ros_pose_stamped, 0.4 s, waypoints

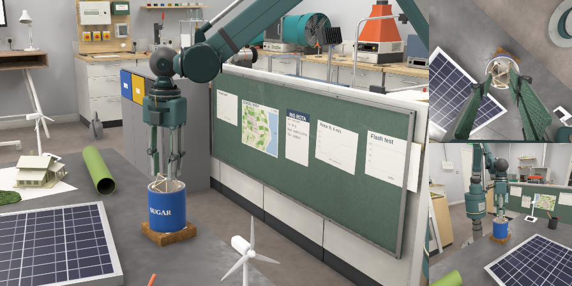R 815 -443 204, 3 -3 -100, -61 79 -4, 49. Camera 1301 788 648, -45 -85 -27, -88 47 -1
pose: {position: {x: 0.8146, y: -0.4429, z: 0.2039}, orientation: {x: -0.320, y: 0.947, z: -0.019, w: 0.009}}
gripper: {position: 0.0487}

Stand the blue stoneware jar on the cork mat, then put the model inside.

pose: {position: {x: 0.8145, y: -0.4428, z: 0.1576}, orientation: {x: -0.320, y: 0.947, z: -0.018, w: 0.008}}
gripper: {position: 0.0470}
